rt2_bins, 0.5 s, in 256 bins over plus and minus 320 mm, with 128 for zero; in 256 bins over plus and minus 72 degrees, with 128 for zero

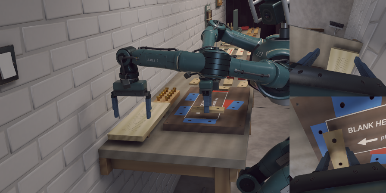R 317 140 73, 0 0 -100, -1 -100 0, 49. L 546 407 126, 0 -1 -100, 100 0 0, 110. Base. Camera 114 1540 523, 31 -91 -27, -95 -30 -6

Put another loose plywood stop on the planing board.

0 121 142 128 128 128 128 167 128 128 128 128 128 128 0 128 128 128
